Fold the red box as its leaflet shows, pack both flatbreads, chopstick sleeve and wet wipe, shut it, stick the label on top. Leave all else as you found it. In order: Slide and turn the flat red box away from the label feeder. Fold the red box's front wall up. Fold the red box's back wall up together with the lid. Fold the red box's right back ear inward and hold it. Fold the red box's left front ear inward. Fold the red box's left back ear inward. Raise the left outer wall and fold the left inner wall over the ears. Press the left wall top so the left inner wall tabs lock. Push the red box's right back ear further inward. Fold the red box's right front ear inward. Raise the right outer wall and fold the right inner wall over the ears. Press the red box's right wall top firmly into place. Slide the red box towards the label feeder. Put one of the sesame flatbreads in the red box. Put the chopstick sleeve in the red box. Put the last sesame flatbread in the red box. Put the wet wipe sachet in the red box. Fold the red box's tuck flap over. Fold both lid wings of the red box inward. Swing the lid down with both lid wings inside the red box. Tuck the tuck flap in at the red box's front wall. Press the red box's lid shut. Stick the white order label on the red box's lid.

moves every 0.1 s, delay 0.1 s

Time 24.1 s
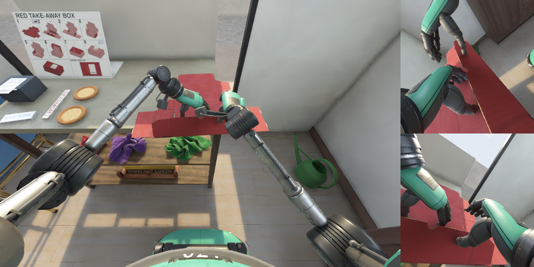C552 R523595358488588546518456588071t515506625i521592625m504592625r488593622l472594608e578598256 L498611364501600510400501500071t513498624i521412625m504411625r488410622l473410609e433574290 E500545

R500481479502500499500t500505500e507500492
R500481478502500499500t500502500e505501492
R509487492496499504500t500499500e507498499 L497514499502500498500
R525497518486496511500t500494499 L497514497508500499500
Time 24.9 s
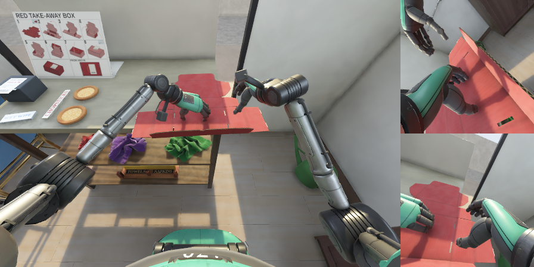C552 R541588366460590515517491598075t514502624i521592625m504592625r488593622l472594608e586590267 L498611363502595531400503500071t512498624i520412625m504411625r488410622l473410609e426580283 E500545

R538505542479497520500 L498517497513500500500
R529508539483504522500 L499517497513501500500
R518513535486511522500 L498517497513500501500
R509517530489517521500 L498517497512500501500
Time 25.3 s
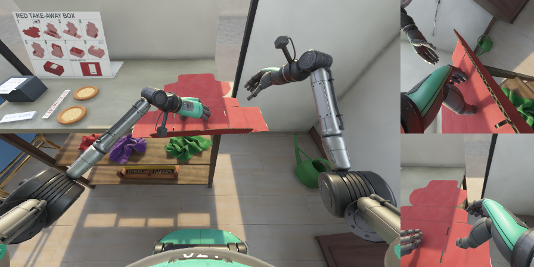C552 R552590381433574495517522596075t514502624i521592625m504592625r488593622l472594608e583581281 L498611362503586551400504500071t511498624i519413625m504411625r488410622l473410609e421584276 E500545

R503519526490521521500 L499517497512500502500t504496500
R500520525491522520500 L499518498513500502500
R500519524491521520500 L499517499510500502500
R500519524491521520500 L499516500
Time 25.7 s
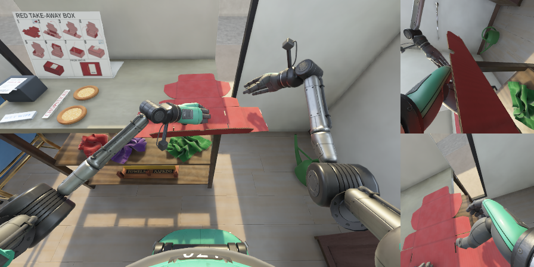C552 R552596391414550509534543584075t514502624i521592625m504592625r488593622l472594608e577581284 L498612361504574568400504501070t510497624i517412624m504411625r488410622l473410609e418587269 E500545

R499519524491522519500e491500503
R498519524491522519500e496499503
R497525523492520518500e498497504
R496536523493517516500e492494508
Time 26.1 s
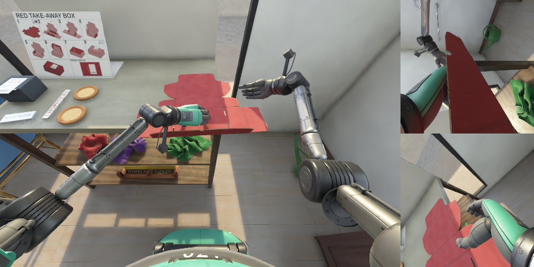C552 R550603402409527532542564565075t514502624i521592625m504592625r488593622l472594608e574580286 L498612361504573568400504502070t510497624i517412624m504411625r488410622l473410609e418587269 E500545

R497534518495512511500 Lt505497501
R498520509
hold
hold
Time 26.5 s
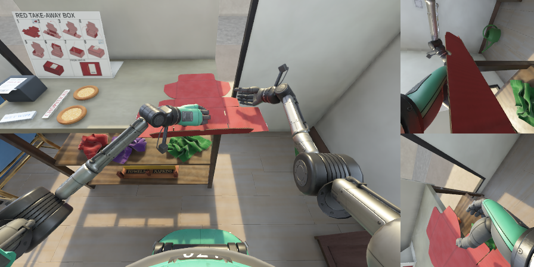C552 R549611406411519540541571558075t514502624i521592625m504592625r488593622l472594608e572578288 L498612361504573568400504502070t510497624i517413624m504411625r488410622l473410609e418587269 E500545

hold
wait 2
R501504502
hold
hold
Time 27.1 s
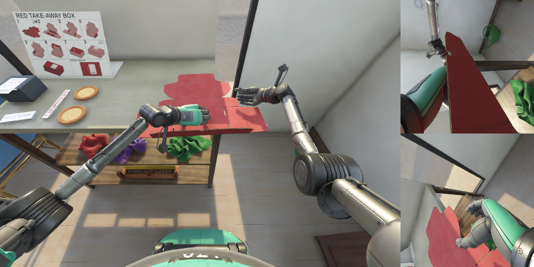C552 R549612406411520540541571557075t514502624i521592625m504592625r488593622l472594608e572578288 L498612361504573568400504502070t510497624i517413624m504411625r488410622l473410609e418587269 E500545

hold
R488502505500499500500
R477502507500498500500
R472502508499498500500 L499516502
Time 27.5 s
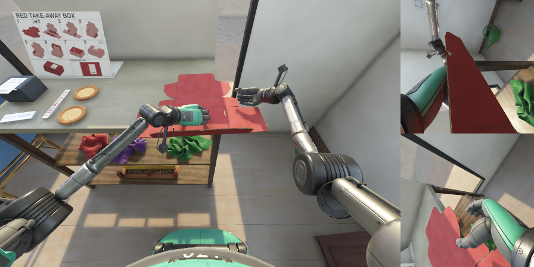C552 R546612407410519540541570558075t514502624i521592625m504592625r488593622l472594608e569577289 L498612361504573568400504502070t510498624i517413624m504411625r488410622l473410609e417587269 E500545

R472503508499498500500
R472503508500498500500
R475500507501498501500
R485489502507497507500
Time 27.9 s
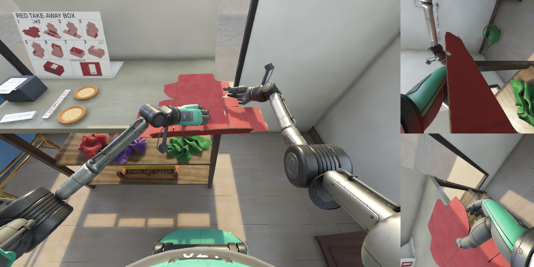C552 R534612409409519537539570560075t514502624i521592625m504592625r488593622l472594608e564574293 L498612361504573568400504502070t510498624i517413624m504411625r488410622l473410609e418587269 E500545

R496478497514495513500
R500476492514490515500
R498479489512484514500
R494483486511479508500i500496501
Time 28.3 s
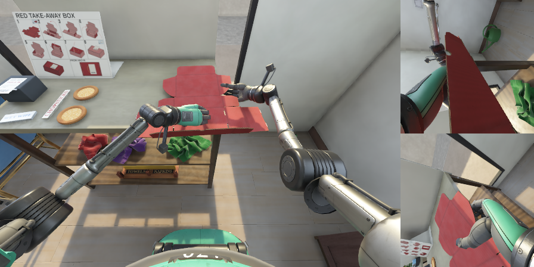C552 R531602406404497528519564574078t514502624i521597624m504592625r488593622l472594608e565575291 L498612361504573568400504502071t510498624i517413624m504411625r488410622l473410609e417587269 E500545

R492487483511477502500i500493501
R493491480512477497500i500491502
R496496477513477493500i499489502
R499501475514479490500i499489502
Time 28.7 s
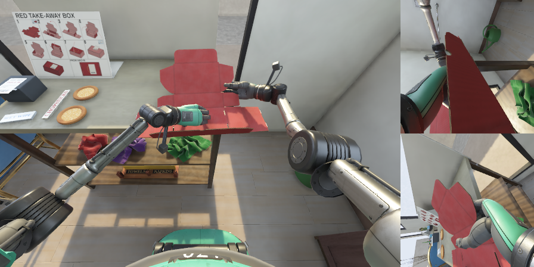C552 R529596396400494495493550586078t515502624i522598625m504592625r488593622l472594608e569564298 L498612361504573568400504502071t510498624i517413624m504411625r488410622l473410609e417587268 E500545

R502504476513482489500i499489501
R501506484508488492500i499489501
R501505494i498489501
hold
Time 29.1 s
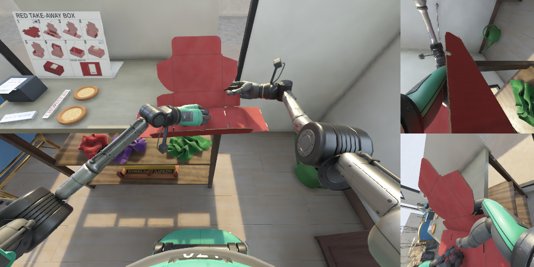C552 R530596388403508475480536591077t515502624i522594625m504592625r488593622l472594608e570564297 L498612361504573568400504502070t510498624i517413624m504411625r488410622l473410609e418587269 E500545

hold
Ri497490500
R500506497501497497500
R500509488508490492500
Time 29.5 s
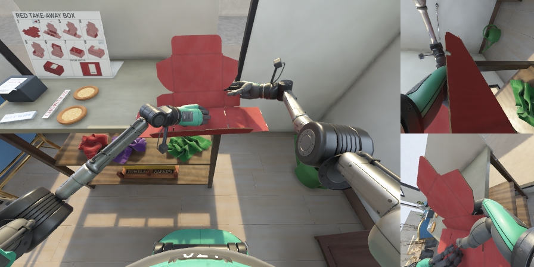C552 R530596388404508475479536591076t515502624i522592625m504592625r488593622l472594608e570564297 L498612361504573568400504502070t510498624i517413624m504411625r488410622l473410609e418587268 E500545

R501510481515486487500i498492501
R502509481519486485500
R502509482520487485500
R502508483521489485500
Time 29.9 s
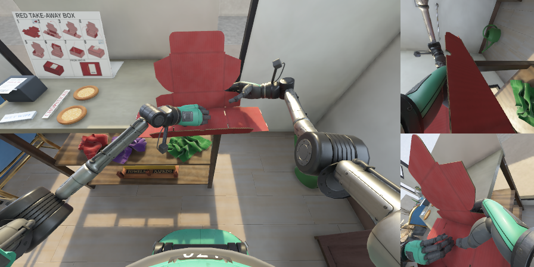C552 R531599380413532464468517593076t515502624i521592626m504592625r488593622l472594608e571572293 L498612361504573568400504502070t510498624i517413624m504411625r488410622l473410609e418587269 E500545

R501508484522490486500i499492500
R503508485522489486500e510518483
R504509486520487486500i499494500e513511487
R504510486519486486500
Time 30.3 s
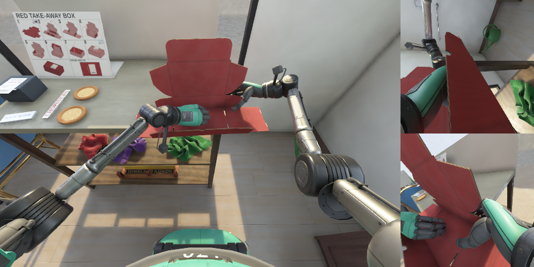C552 R533601374427560468455493589074t515502624i521589625m504592625r488593622l472594608e575580286 L498612361504573568400504502070t510498624i517413624m504411625r488410622l473410609e418587269 E500545

R504511487518487487500i499496500
R504510490514490489500i499497501
R504509494508493492500
R502507498503496496500i499498500
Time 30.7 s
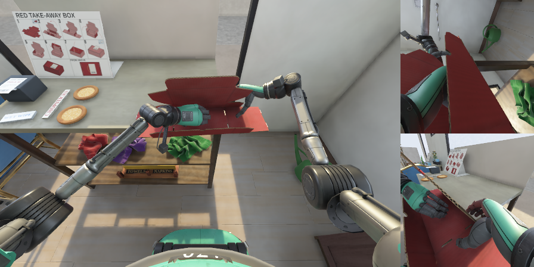C552 R534603369443578475439480577075t515502624i521590626m504592625r488593622l472594608e577583282 L498612361504573568400504502070t510497624i517413624m504411625r488410622l473410609e418587269 E500545

R501505503498500500500i499497500
R500503507491505504500
R499501511487509506500
R498501512485510507500i500498500
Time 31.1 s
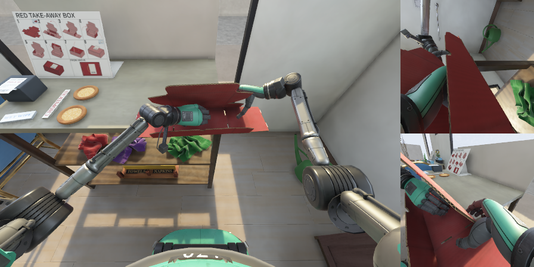C552 R534603369440575472441482579075t515502624i520590626m504592625r488593622l472594608e576581283 L498612361504573568400504502070t510497624i517413624m504411625r488410622l473410609e418587269 E500545

R498501513483510509500t500496500i500503500m500504500r500504500l500503499
R498501514480511511500t500494500i500506500m500505500r500506500l500505498
R497502515480513509500i500507500
R496503512484517504500i500505500m500502500r500502500
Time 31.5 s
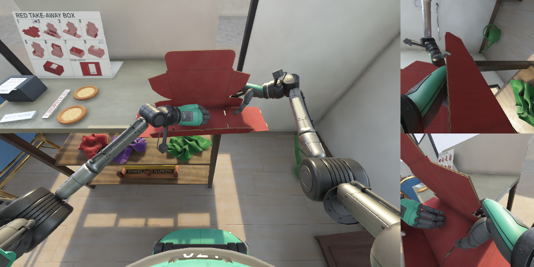C552 R532601374425557466456497590084t514497624i521596625m504596625r488598622l472597606e574578287 L498612361504573568400504502070t510498624i517413624m504411625r488410622l473410609e418587269 E500545

R497505508491522497500
R498506503498524491500
R497506500502523487500
R496507499504523485500i500499500
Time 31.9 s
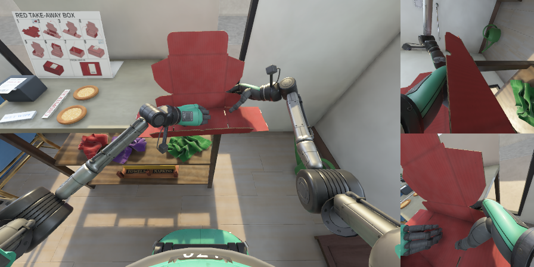C552 R531603377421560485487508599088t514496624i521599625m504598625r488599622l472599605e574589276 L498612361504573568400504502070t510498624i517413624m504411625r488410622l473410609e418587269 E500545

R496507499505523485500
R496507499505522485500i500498500e501513477
R496508499504522485500e498510482
R496509499504523485500i500499500e493508487
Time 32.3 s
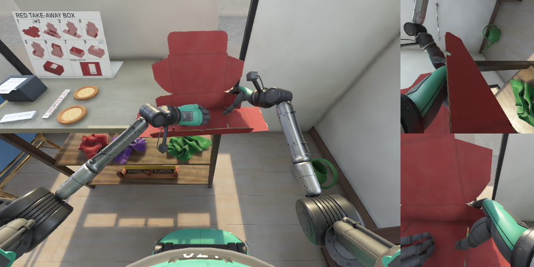C552 R530605377437576515522499598087t514496624i521598625m504598625r488599622l472599605e574595266 L498612361504573568400504502070t510497624i517413624m504411625r488410622l473410609e418587269 E500545

R496509499505520487500l501499500e493507489
R494508499508511493500e496506488
R493508498509503498500e500506485
R492509497509500501500e503506485
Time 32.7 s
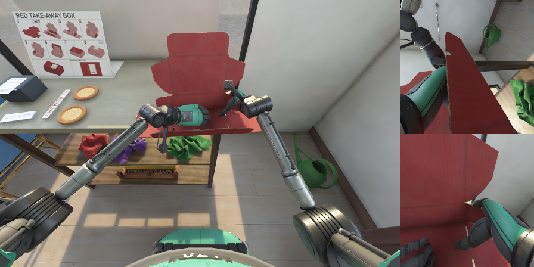C552 R529607376454581536542484589088t514496624i521599625m504598625r488599622l473598605e572598260 L498612361504573568400504502070t510498624i517413624m504411625r488410622l473410609e418587269 E500545

R492511497508499501500i500497501l499501500e502505486
R495513499504499500500e500504490
R498515502501500500500i501496501e500502495
R498517502i501494501e502500498
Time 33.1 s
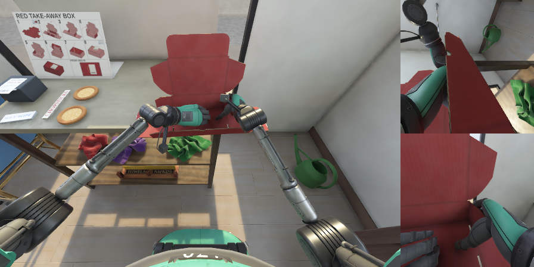C552 R527609375453576545542475587089t515495624i521601625m504598625r488599622l472599605e573599256 L498612361504573568400504502070t510498624i517413624m504411625r488410622l473410609e417587269 E500545

R498519502499499499500e503500499
Rt497500500i500494502e501500499
Rt495500500
Rt492499500i499492502
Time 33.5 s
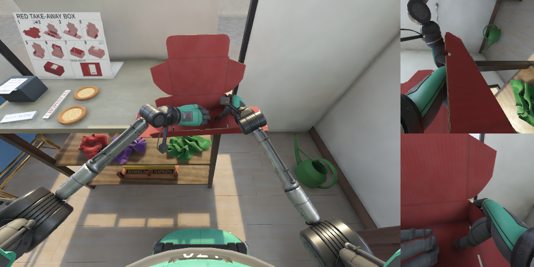C551 R527609375452575546542474587088t520497625i522601625m504598625r488599622l472599605e574599257 L498612362504573569400504501070t510498624i517413624m504411625r488410622l473410609e417587269 E500545

Rt491499500
Rt490499500i499491502 L499514502i503498501
Rt489498499 L499509502t505498501m500499500
Rt488498499 L498500503496499503500t505499501i503497501m500498500r500499500l500497499
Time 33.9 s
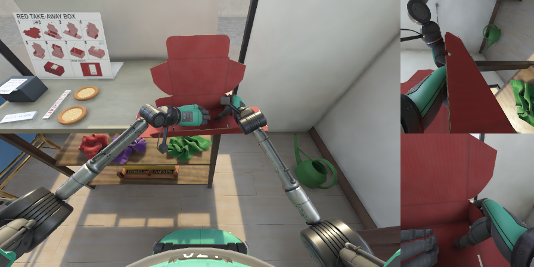C551 R527609375452575546542474587087t520497625i521599625m504598625r488599622l472599605e574599257 L498612362504573568400504502070t510497624i516413625m504411625r488410622l473410609e417587269 E500545

R498517502498500498500t491498499i500494501r500498500l500499501 L495482510486497502500t505501500i504496500m500498500r500498500
Rt494504500i500495501m500499500r500494500l501495502 L490465515477494500500t503498500i504503500m500503500r500503500l500503501
Rt495509501i500495501m500497500 L487464510475490496500t501492500i502511500m500509500r500509500l500510501
Rt494510501i500494501 L487475501475487493500t500488500i501513500m500512500r500512500l500512501
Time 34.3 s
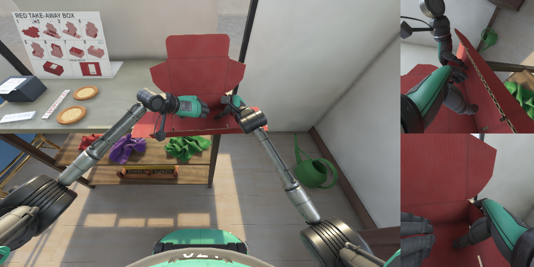C552 R527610375452575545543475587085t522497625i521598625m504597625r488594622l473594608e574599256 L495603364501586550400504495068t515496624i521413625m504412625r488411622l473410609e420581278 E500545

Rt494507501i500495501 L487481497476486492500t500489500i500513500m500512500r500512500l500510499
Rt493503501i500497501m500501500 L487483497477486492500t500490500i500505500m500506500r500505500l500503500
Rt493501500i500498501 L487484497477486492500t500497500i500504500m500505500r500505500l500504500
Rt493499500 L486485497477486492500t500497500m500504500r500504500
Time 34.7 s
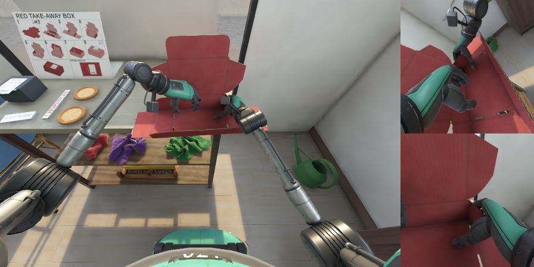C552 R527610375452575545542475587083t523499626i521599625m504595625r488593622l473591608e575599256 L490595360505598518404510472042t515482625i521426625m504424625r488423622l473422609e421578283 E500545

R497515502t493501500i500496501 L484486494480483491500t500495499i500503500m500502500r500503500
Rt493504500i500495501m500499500 L482488490484480491500t501478495i499511498m500505499
Rt493507501i500494501 L479493484491477493500t500498500i500501500m500501500
Rt493508501i500494501 L477497480497474495500t500505501i500496501
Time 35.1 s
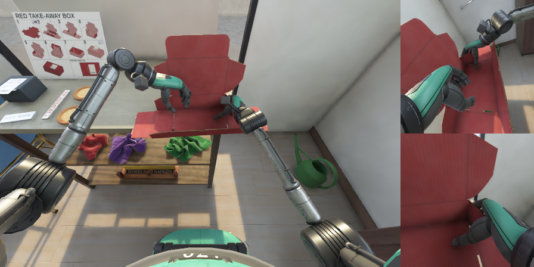C552 R526610375451575545542475587083t523499626i521598625m504596625r488593622l473591608e574599256 L483588355518598494417511445022t516469622i521434624m504429625r488427622l473425609e416579278 E500545

Rt493505501 L477500478500473496500
Rt493504500i500496501 L478501477502473497500m500499500
Rt493502500 L479501478502472497500
L479502478502473497500e488511458
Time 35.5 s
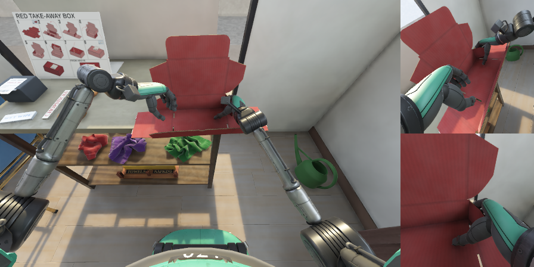C552 R527610375451575544542476587082t523499626i521598625m504595625r488593622l473592608e575599256 L473588345524597505447517417035t515478624i521428626m504428625r488427622l473425609e405584259 E500545

Rt493502500i500496501m500501500l499502499 L480512480501475497500
Rt493500500i500497501 L484525484501479497500
L491541493500487499500
Rt493499500 L498548502500496500500
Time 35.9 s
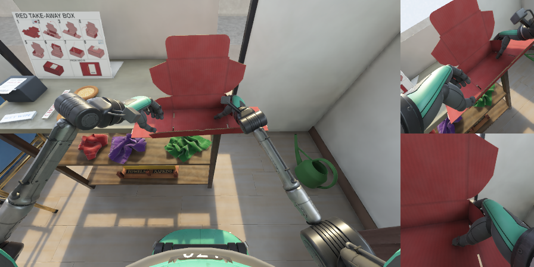C552 R527610375451575545542475587083t523499626i521599625m504596625r488593622l473590609e575599256 L466594337525595516479522405035t515478624i521428626m504428625r488427622l473425609e404589241 E500545

Rt493501500 L499529515500501500500
Rt493504500i500495501m500499500 L496504527499503500500
Rt493506501i500493501 L497493533499505500500
Ri500494501 L500495534500506500500
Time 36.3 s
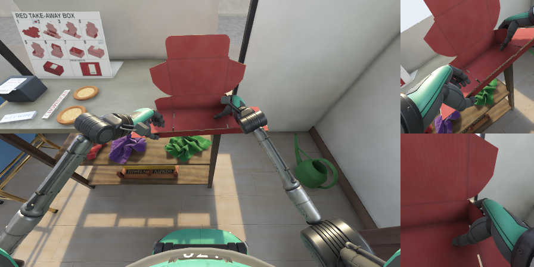C552 R527610375451575544542476587083t523499626i521599625m504596625r488593622l473590609e574599256 L465603344525596515477521405036t516479624i521428626m504428625r488427622l473425609e406589247 E500545

Rt492504500i500495501 L506498533500507500500t499499500
Rt492503500i500496501 L513499530500509500500
L520499525500510500500t499497500
Rt492502500i500496501m500501500 L525499518501510500500
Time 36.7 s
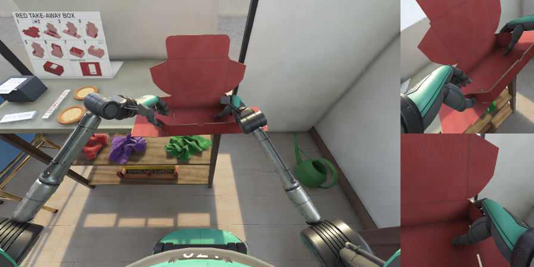C552 R526610375452575545542476587082t523500626i521598625m504595625r488593622l473590609e574599256 L469601356526596511466520408039t516481625i521428626m504428625r488427622l473425609e410587260 E500545

Rt492500500i500497501 L528496506501509500500t499495500
Rt492499500 L529494495500508500500
Rm500501500 L527494487500508499500t501495499
Rt492500500 L524497484500508499500t501495499
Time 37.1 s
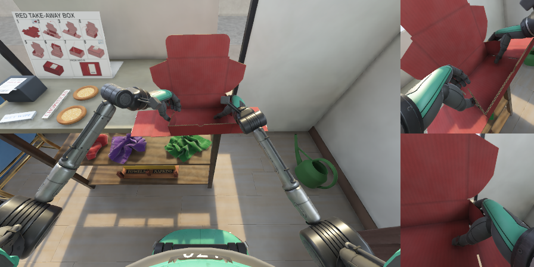C552 R526610375452575545542475587084t524499626i521599625m504596625r488593622l473590609e574599256 L482599357527596508454521414037t513480625i521428626m504428625r488427622l473425609e414587265 E500545

Rt492504500i500494501m500499500 L514500489t502496499
Rt492507501i500493501m500498500 L501502498
Rt492508501i500493501 L481505508499494500500
Rt492506500r500499500l499503499 L466508513499489500500t502501500
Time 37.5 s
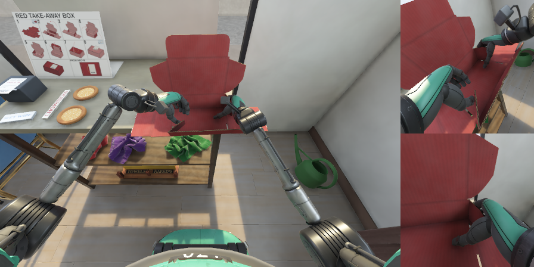C552 R526610375451575545542476587082t524500626i521598625m504595625r488593622l473590609e574599256 L485598353528596507450521416032t514475624i521428626m504428625r488427622l473425609e414588264 E500545

Rt492504500i500496501 L473506510500492500500
Rt492502500 L489503505500497500500t501503501
Rt492500500i500497501m500501500 Lt500502501
Rt492499500 Lt499502501
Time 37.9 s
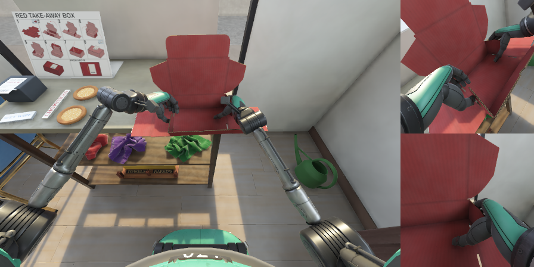C552 R526610375451575545542475587082t524500625i520598625m504595625r488592622l472592608e575599256 L477600356528596510458521412034t516477624i521428626m504428625r488427622l473425609e412588262 E500545

Rt491498500i501497501
Ri501498500m500501500 Lt499501500
L499502503
Rt491502500i500496501m500499500
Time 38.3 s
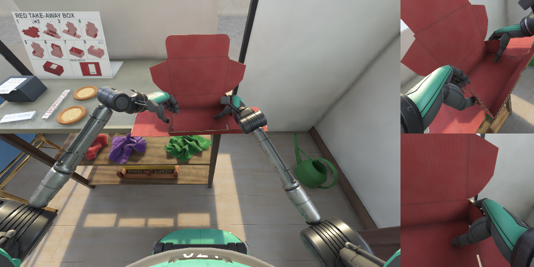C552 R526610375451575545542476587083t524499626i521598625m504596625r488592622l472592608e574599256 L477600356527596510458521412036t515479625i521428626m504428625r488427622l473425609e412587262 E500545

Rt492503500i500495501 L500502503
Lt501500500
hold
Rt491500500i500497501m500501500
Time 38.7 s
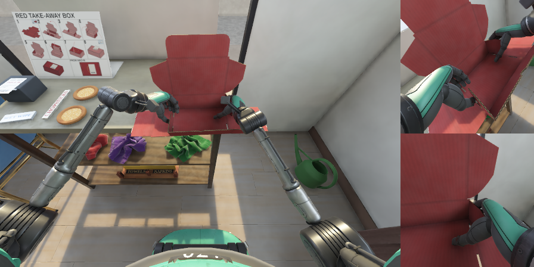C552 R526610375451575544542476587082t524500626i521598625m504595625r488592622l472592608e574599256 L477600357527596510458521412036t515479625i521428626m504428625r488427622l473425609e412588262 E500545

Rt491499500i500498501 L494502504499498499500
Rt491498499 L478504510497493498500t500499499
L465506516495488495500t500499500
Rt491501500i500496501 L463505518492487492500
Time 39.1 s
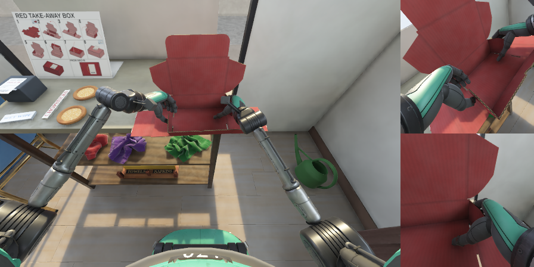C552 R526610375451575544542476587083t524499625i521599625m504596625r488592622l472592608e574599256 L471601359529595509465519408036t515479624i521428626m504428625r488427622l473425609e410587261 E500545

Rt491500500 L467504518490487491500
Rt491499500i500497500 L469503519490488491500
Rt491498500 L469503519490488490500
Rm500501500 L468503518490488490500
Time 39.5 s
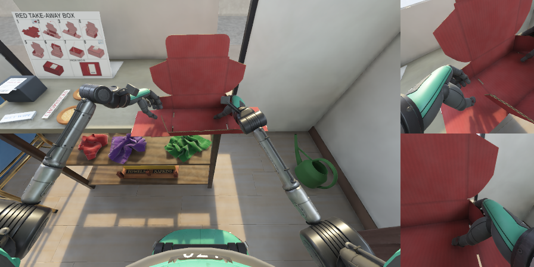C552 R526610375451575544542476587083t524499625i521598625m504596625r488592622l472592608e574599256 L457603366541591502485509402036t515478625i521428626m504428625r488427622l473425609e410585264 E500545

Rt491497499 L472503522491489492500
L484503534495494495500
Rt491498499 L502502539
L525502523
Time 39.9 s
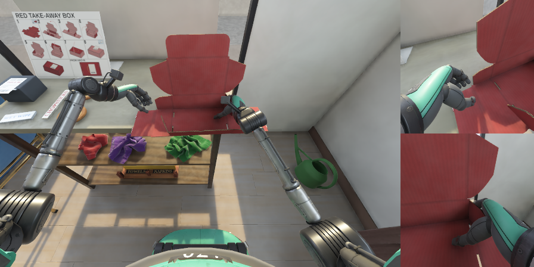C552 R527610375451575544542476587083t524499625i520598625m504596625r488592622l472592608e575599256 L449603377551586498497500400036t515478625i521428626m504428625r488427622l473425609e414581274 E500545

Rt491498500 L536501500501500502500
Rt491498500i500499501 L525501479503503504500
L511501467506506506500
L511502465508507507500
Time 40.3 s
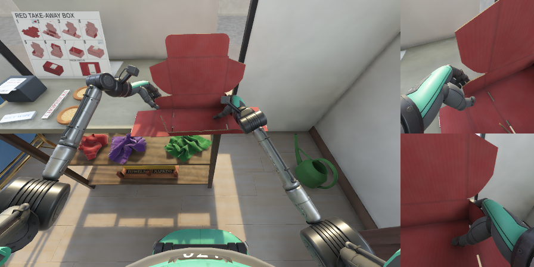C552 R526610375451575544542476587084t524499626i521599625m504596625r488592622l472592608e574599256 L459603374547588500494503400036t515478625i521427626m504428625r488427622l473425609e414585269 E500545

Rt491500500i500496501m500499500 L521502470509509508500i500502499
Rt491503500i500495501 L531502481510509509500i500503499
Rt491504500i500495501m500498500 L536501492510509510500i500504499
L536501504511508510500i500504500
